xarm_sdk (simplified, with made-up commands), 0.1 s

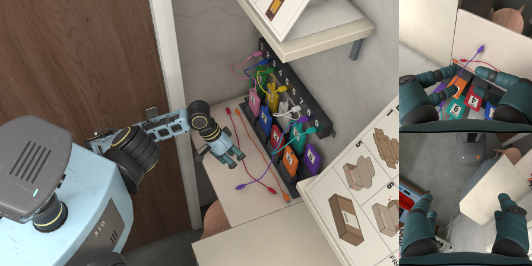R 330 -82 565, 0 0 -100, 0 100 0, 112, tips 19 -66 131, 19 66 131, -19 66 131, -19 -66 131. L 207 486 170, 48 4 -88, -82 38 -43, 26, tips 18 21 109, 19 -21 109, -19 -21 110, -19 21 109. Base. Camera 502 -124 1240, -34 50 -80, 87 49 -6
right.set_servo_cartesian([329.7, -81.8, 564.8, -179.9, -0.1, 180.0])
right.set_gripper_position(850)
right.move_thumb(18.6, -65.8, 131.2)
right.move_index(18.6, 65.7, 131.2)
right.move_middle(-18.6, 65.7, 131.2)
right.move_ring(-18.6, -65.7, 131.2)
left.set_servo_cartesian([207.0, 485.9, 169.6, -153.8, 12.4, -108.8])
left.set_gripper_position(197)
left.move_thumb(18.5, 21.3, 109.4)
left.move_index(18.6, -20.9, 109.4)
left.move_middle(-18.6, -20.9, 109.5)
left.move_ring(-18.6, 20.9, 109.5)
base.move(0.0, 0.0, 0.0)

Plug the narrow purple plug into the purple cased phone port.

right.set_servo_cartesian([329.9, -81.8, 564.7, -179.9, -0.1, 180.0])
left.set_servo_cartesian([214.2, 489.4, 123.5, -167.8, 19.9, -136.1])
left.move_thumb(18.5, 21.3, 109.3)
left.move_index(18.6, -21.0, 109.3)
left.move_middle(-18.6, -21.0, 109.4)
left.move_ring(-18.6, 21.5, 109.4)
